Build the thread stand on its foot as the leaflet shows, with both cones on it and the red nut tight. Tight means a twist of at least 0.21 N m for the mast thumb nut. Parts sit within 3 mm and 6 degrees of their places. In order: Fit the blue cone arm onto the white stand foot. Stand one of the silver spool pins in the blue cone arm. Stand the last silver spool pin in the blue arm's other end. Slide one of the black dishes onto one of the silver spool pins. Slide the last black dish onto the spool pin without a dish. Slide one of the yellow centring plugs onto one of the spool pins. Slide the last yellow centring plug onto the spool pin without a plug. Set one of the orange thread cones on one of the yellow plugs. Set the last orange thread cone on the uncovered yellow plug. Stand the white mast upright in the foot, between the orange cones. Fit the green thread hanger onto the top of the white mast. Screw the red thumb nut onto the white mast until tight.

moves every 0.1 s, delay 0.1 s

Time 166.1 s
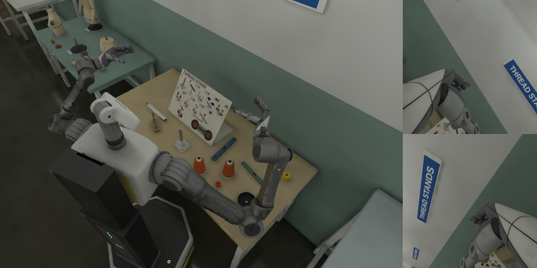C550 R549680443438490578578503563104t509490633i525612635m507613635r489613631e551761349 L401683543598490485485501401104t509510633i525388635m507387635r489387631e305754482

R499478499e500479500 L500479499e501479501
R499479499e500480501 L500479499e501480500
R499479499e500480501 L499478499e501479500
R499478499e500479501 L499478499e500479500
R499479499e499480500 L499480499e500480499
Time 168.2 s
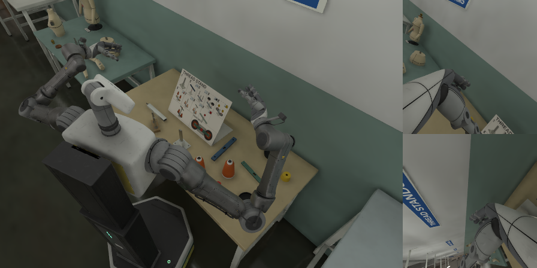C550 R545660444443448564534557575104t509490633i525612635m507613635r489613631e549745348 L385689554589544511515494401104t509510633i525388635m506387635r489387631e289717473

R498498501492487536500 L482516504501491516500
R499498502491488536500 L491508501500495508500
R500499501491488535500
R500498501491487535500 L499499499500500501500
R501497501491487535500
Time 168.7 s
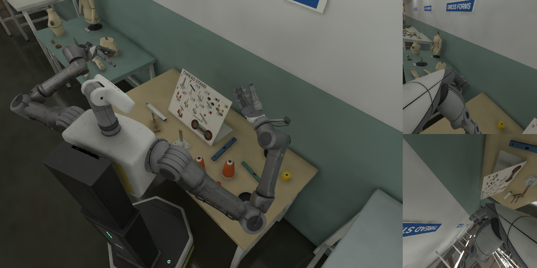C550 R545659445468430564478571567104t509490633i525612635m507613635r489613631e549744346 L376698557574564522529500404104t509510633i525388635m506387635r489387631e286710471

R502497502490487534500
R502497501490487534500
R502497501490487535500 L500499499
R503497502490488535500
R504497502489487534500
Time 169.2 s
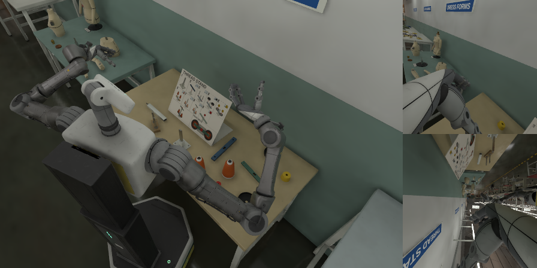C550 R548658447502433574419542540104t509490633i525612635m507613635r489613631e550741344 L376698557573564522529500404104t509510633i525388635m507387635r489387631e286710471

R505496502489487534500
R505496503490488534500
R506496503490488535500
R507496503490488535500
R508495504490488534500
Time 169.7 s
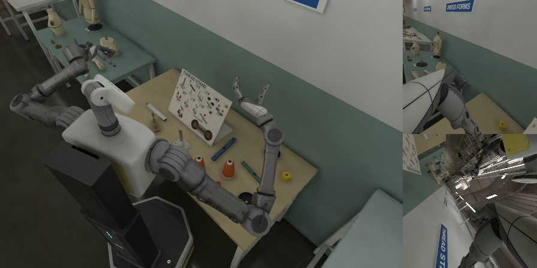C550 R551657450519458589402486514104t509490633i525612635m507613635r489613631e551737341 L376698557573564522529500404104t509510633i525388635m507387635r489387631e286710471

R508496505490488535500
R509496505489489535500
R511497506489490535500
R511497507490491535500
R512498508490492536500
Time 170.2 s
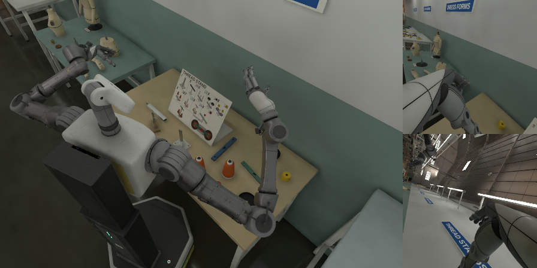C550 R557657454515490598429429504104t509490633i525612635m507613635r489613631e554731338 L376698557573564522529500404104t509510633i525388635m506387635r489387631e286710472

R513500509489493536500
R514502510489494536500
R514504511489495536500
R514507512488497536500
R514510512487498536500
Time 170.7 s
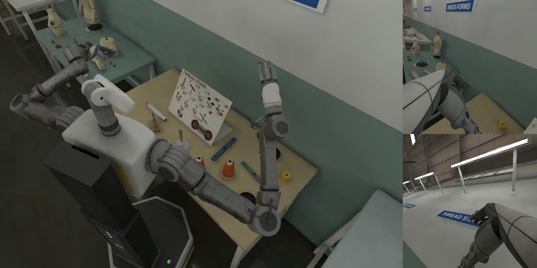C550 R564659460498517599489402516104t509490633i525612635m506613635r489613631e556724336 L376698557573564522529500404104t509510633i525388635m507387635r489387631e286710472

R513514512486500535500
R512517512485502534500
R511522511483505534500
R510527510482507533500
R508531507481509532500
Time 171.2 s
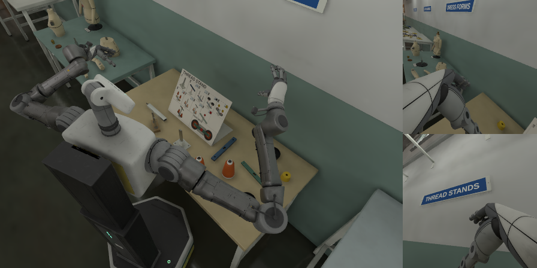C550 R570669467480536591551424541104t509490633i525612635m506613635r489613631e559712334 L376698557573564522529500404104t509510633i525388635m507387635r489387631e286710471

R506535504479510530500
R502539499476512527500
R499541494475513524500
R498535491479512519500e503462500
R497524491484509512500
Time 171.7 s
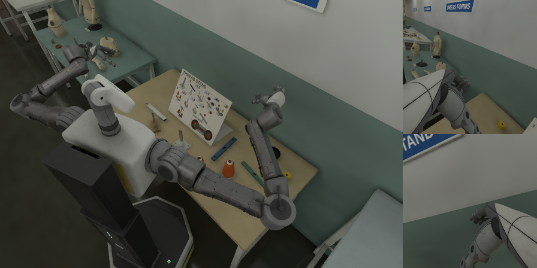C550 R572690468471556577588483545104t509490633i525612635m506613635r489613631e562695332 L376697557573564522529500404104t509510633i525388635m507387635r489387631e286710472

R498512494491505505500
R499504497496501501500
hold
hold
hold
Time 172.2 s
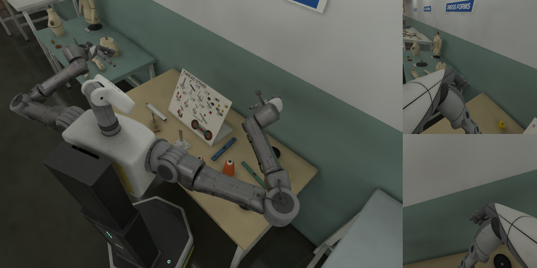C550 R572698465470564571592500539104t509490633i525612635m506613635r489613631e562687332 L376698557573564522529500404104t509510633i525388635m507387635r489387631e286710472

hold
hold
R499498499 L499499498
R499497499
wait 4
Rr500491501
Rr499460495
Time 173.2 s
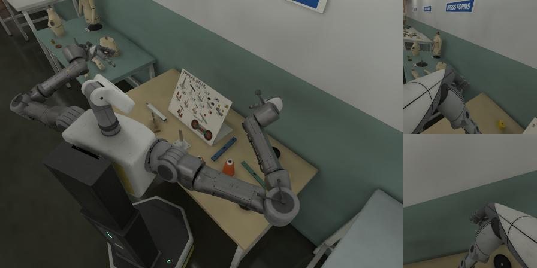C550 R572697465470564570592500539104t509490633i525612635m506613635r489613631e562686332 L376697557573564522529500404104t509510633i525388635m507387635r489387631e286710471

Ri501500500r500434467
Rr500444446
Rr502473451
Rr501496473
Rr501500490
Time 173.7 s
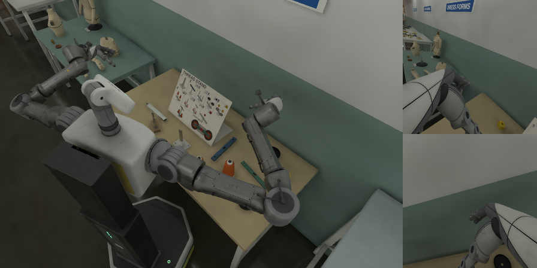C550 R572697465470564570592500539104t509490633i526612635m506613635r489543582e562686332 L376697557573564522529500404104t509510633i525388635m507387635r489387631e286710471

Rr500500495
R502503498499501500500t501505501i500496501m500497500
R505509498497503500500t501509501i500493501m500493500
R511518498493506500500t502511500i500490500m500490500
R518529498488509500500t502510500i500490500m500489500
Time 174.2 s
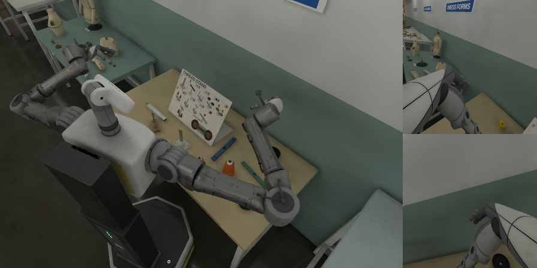C550 R573699465472566570593500537098t509495634i526608636m506610635r489543571e562686333 L376697557573564522529500404104t509510633i525388635m507387635r489387631e286710471

R520532497487510500500t502509500i500491499m500489500
R516526497490509500500t502510500i500491500m500489500e501466513
R512521498491507499500t502510500i500490500m500489500e500462515
R511519497492506499500t501504500i500495500m500495500e500467516
R515519496492507499500t501503500i500496500m500496500e505495515
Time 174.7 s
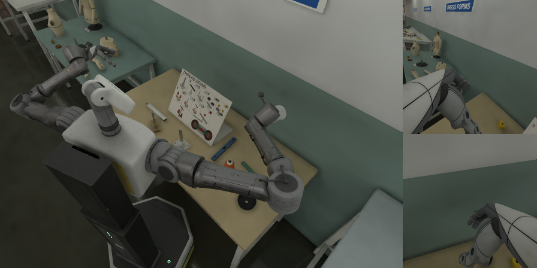C550 R582715464482579559597506522065t512511634i526592636m506592635r489543571e563671339 L376697557573564522529500404104t509510633i525388635m507387635r489387631e286710471

R520527496489509500500t500505500i500498500m500497500e513532517
R520533498487510500500t501516499i499493500m500492499r500501498
R515529499489508500500t499500500i500499500m500499500r500501500
R508519499492505499500r500500501
R502508498496503499500
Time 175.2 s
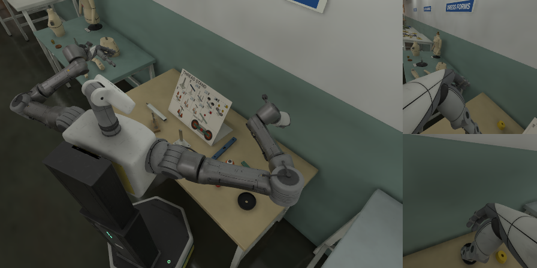C550 R592729463490589545599509505047t514522634i525585636m506584635r489544570e568682348 L377697557573564522529500404104t509510633i525388635m506387635r489387631e286710471

hold
hold
hold
hold
hold
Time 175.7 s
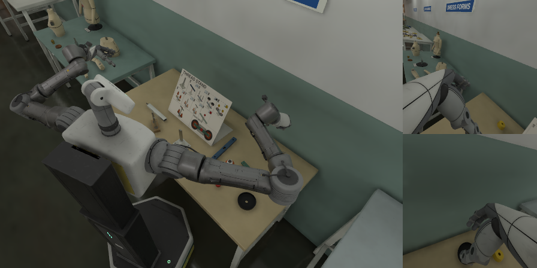C550 R593732462492590542600508502057t513514634i526587636m506587635r489543572e569685350 L376697557573564522529500404104t509510633i525388635m507387635r489387631e286710471

R500500499
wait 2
R500499499
B500502499
B501508497
B501516493
